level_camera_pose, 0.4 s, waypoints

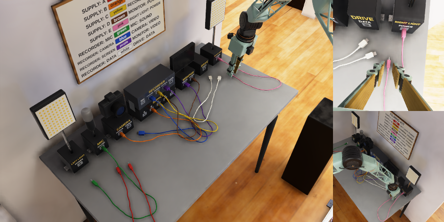R 311 1128 1315, -12 99 12, 72 1 69, 28. Base. Camera 1168, -3 74 67, 100 4 0
R578782579488599512572501569028 B500500500

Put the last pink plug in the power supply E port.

R577785579487598512570500571028
